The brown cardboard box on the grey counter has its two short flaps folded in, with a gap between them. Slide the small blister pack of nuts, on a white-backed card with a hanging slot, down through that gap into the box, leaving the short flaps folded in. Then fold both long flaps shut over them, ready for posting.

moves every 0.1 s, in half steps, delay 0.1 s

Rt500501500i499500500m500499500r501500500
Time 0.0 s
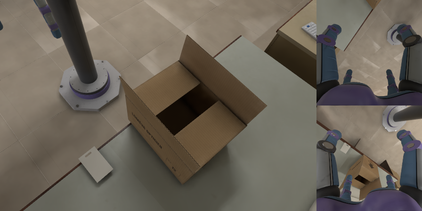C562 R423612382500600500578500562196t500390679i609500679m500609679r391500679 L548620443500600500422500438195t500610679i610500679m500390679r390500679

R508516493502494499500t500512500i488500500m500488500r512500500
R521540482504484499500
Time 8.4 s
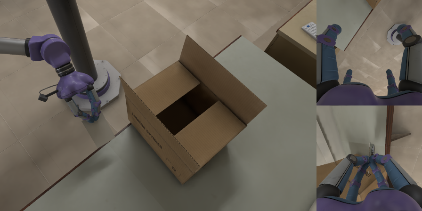C562 R451692342538575445527548584003t500489678i512500678m500511678r489500677 L548621443500600500422500438195t500610679i610500679m500390679r390500679

R520414565533496510500
R524412564534496507500r514501491
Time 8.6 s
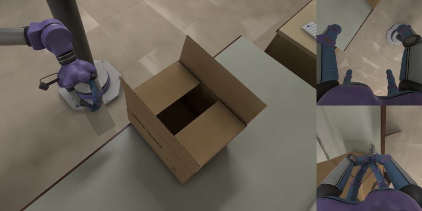C562 R453683349535582455524539589003t500489678i512500678m501511678r489500677 L548620443500600500422500438195t500610679i610500679m500390679r390500679

R529412560534496501500
R534414558533494497500
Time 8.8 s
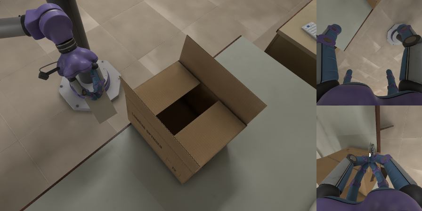C562 R455675357534588466522528594003t500489678i512500678m501511678r489500677 L548620443500600500422500438195t500610679i610500679m500390679r390500679

R543414553529494492500
R554414547528494488500r515501491
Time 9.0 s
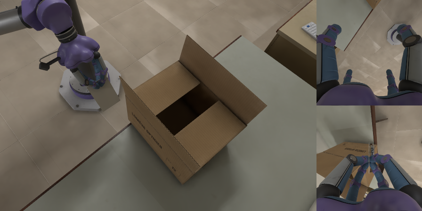C562 R459666363535591477520517597003t500489678i512500678m501511678r489500677 L548620443500600500422500438195t500610679i610500679m500390679r390500679

R563420536523492488500m498489494
R572426524517490488500r515501490
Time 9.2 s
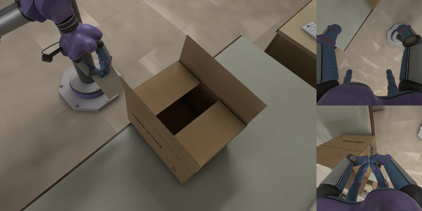C562 R464657368540591487518507598003t500489678i512500678m501511678r489500677 L548620443500600500422500438195t500610679i610500679m500390679r390500679

R581436509511492488500
R585446496504492488500
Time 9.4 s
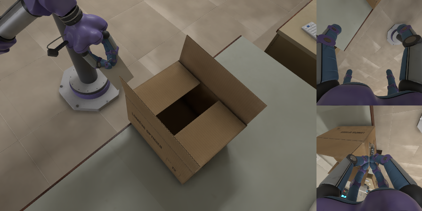C562 R472649371544590494514500599003t500489678i512500678m501511678r489500677 L548620443500600500422500438195t500610679i610500679m500390679r390500679

R592460484499494490500i489497494
R599470473496498495500
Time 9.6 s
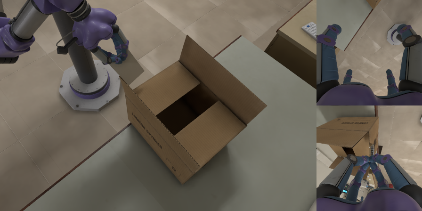C562 R482644370548588496511498599003t500489678i512500678m501511678r489500677 L548620443500600500422500438195t500610679i610500679m500390679r390500679

R604480465494500500500
R605488460491502503500r516501490
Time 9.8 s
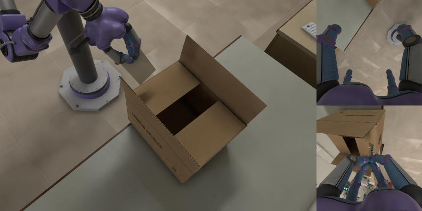C562 R492641367548587496510499600003t500489678i512500678m501511678r489500677 L548620443500600500422500438195t500610679i610500679m500390679r390500679

R602492457487504506500
R601492455487504511500
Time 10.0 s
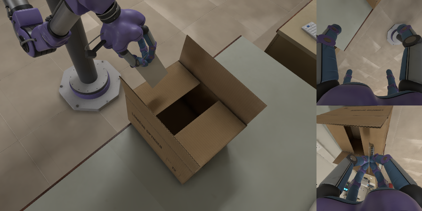C562 R503640362546588494510502599003t500489678i512500678m501511678r489500677 L548620443500600500422500438195t500610679i610500679m500390679r390500679

R598498458486504515500
R591508463484504520500
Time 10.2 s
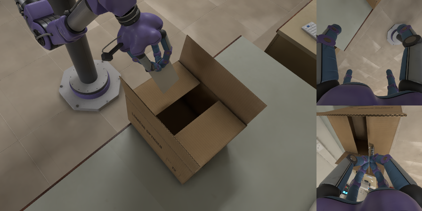C562 R514640358542590490510506599003t500489678i512500678m501511678r489500677 L548621443500600500422500438195t500610679i610500679m500390679r390500679

R574522469482504521500r516501489
R553532476485504518500
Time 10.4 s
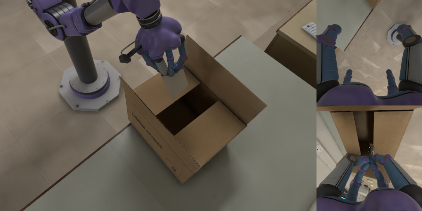C562 R523641354534593486510511599003t500489678i512500678m501511678r489500677 L548620443500600500422500438195t500610679i610500679m500390679r390500679

R528530482489502512500i490497494
R511516490493502504500
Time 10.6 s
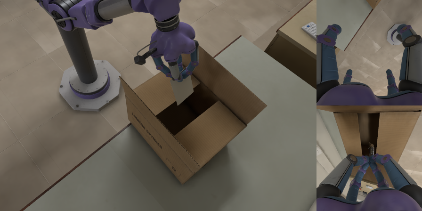C562 R528645352526595482509517598003t500489678i512500678m501511678r489500677 L548621443500600500422500438195t500610679i610500679m500390679r390500679

hold
Rm498490494
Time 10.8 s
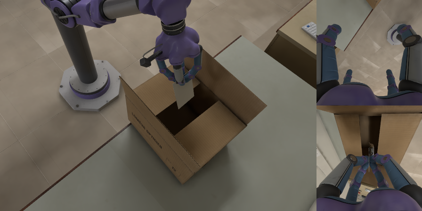C562 R528646351526595480510518598003t500489678i512500678m501511678r489500677 L548621443500600500422500438195t500610679i610500679m500390679r390500679

Ri490497495
R503514495498500501500
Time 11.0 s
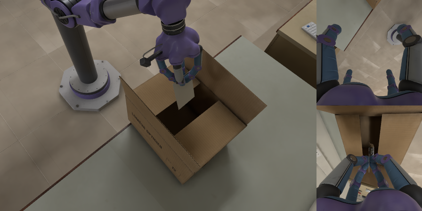C562 R528646351526594480510518598003t500489678i512500678m501511678r489500677 L548621443500600500422500438195t500610679i610500679m500390679r390500679

R511540488
R518568483
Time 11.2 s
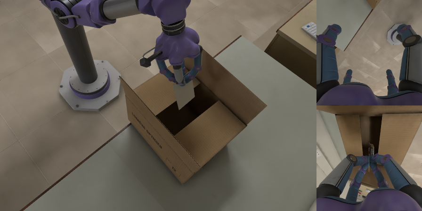C562 R529648350526594479510519598003t500489678i512500678m501511678r489500677 L548620443500600500422500438195t500610679i610500679m500390679r390500679

R523584480497502499500
R525590479
